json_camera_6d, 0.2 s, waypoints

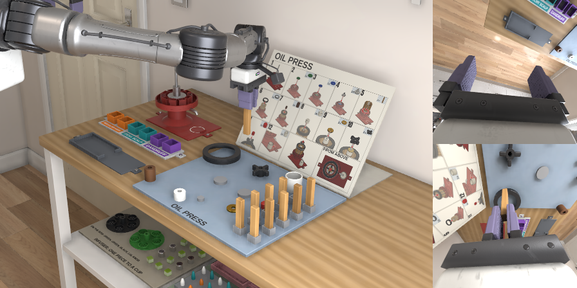R 83 -109 1695, -1 90 44, -58 35 -74, 11. L -423 -361 1771, -1 90 44, 83 25 -50, 94. Base. Camera 837, 1 -90 -44
{"right": {"position": [0.083, -0.109, 1.695], "rotation": [0.816, 0.256, -0.518, -0.578, 0.353, -0.736], "gripper": 0.011}, "left": {"position": [-0.423, -0.361, 1.771], "rotation": [0.558, -0.361, 0.747, 0.830, 0.251, -0.499], "gripper": 0.094}, "base": [0.000, 0.000, 0.000]}

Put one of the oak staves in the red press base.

{"right": {"position": [0.057, -0.139, 1.733], "rotation": [0.842, 0.239, -0.483, -0.539, 0.365, -0.759], "gripper": 0.000}, "left": {"position": [-0.423, -0.361, 1.771], "rotation": [0.550, -0.365, 0.752, 0.835, 0.242, -0.494], "gripper": 0.094}, "base": [0.000, 0.000, 0.000]}
